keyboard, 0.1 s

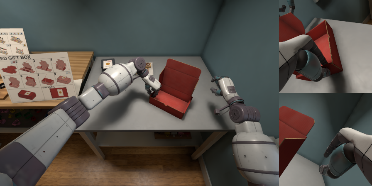R 445 546 555, 1 65 76, 0 -76 65, 15, tips 22 33 153, 23 83 155, 9 54 93. L 92 682 599, 4 100 9, -93 0 37, 0, tips 20 -45 153, 25 -68 155, 9 -55 79. Base. Head 0 48. Camera 746, 0 74 67, 100 0 0

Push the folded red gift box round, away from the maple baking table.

R> x1 L> d1
